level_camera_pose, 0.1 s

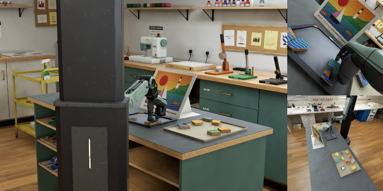R 63 576 2185, -3 100 2, 56 0 83, 16, tips 22 32 129, 23 79 131, 8 54 76, -14 51 68. Base. Camera 599, 0 20 98, 100 0 0
R516644796497600502556500583016t500500500i500500500m500500500r500500500 B500500500

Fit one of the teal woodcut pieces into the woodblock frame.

R516644796497600502556500583001t500501499i500499500
